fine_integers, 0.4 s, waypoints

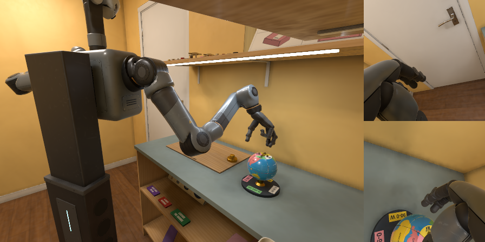R 364 -588 194, -28 13 -95, 35 -91 -23, 83, tips 17 -3 124, 28 97 125, 6 97 124, -13 40 67. L 417 443 437, 0 -1 -100, -100 -1 0, 96, tips 17 13 122, 29 -106 123, 6 -107 125, -18 -107 121. Base. Camera -484 -598 495, 88 41 -25, 42 -91 -1
36366,-58842,19412,-28739,-5787,3687,8325,1725,-274,12367,2813,9664,12501,560,9739,12439,-1309,4018,6714,41667,44283,43734,22228,-22058,75,9600,1695,1268,12195,2906,-10599,12348,560,-10691,12459,-1799,-10702,12099,0,0,0

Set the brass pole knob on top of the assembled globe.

42631,-51785,16712,-28659,-11030,1896,6912,1687,450,12377,2822,9304,12491,560,9097,12440,-1309,4019,6613,41672,44352,43706,22225,-22056,84,9600,1695,1268,12195,2906,-10599,12349,560,-10691,12459,-1799,-10702,12099,-1,-1,0
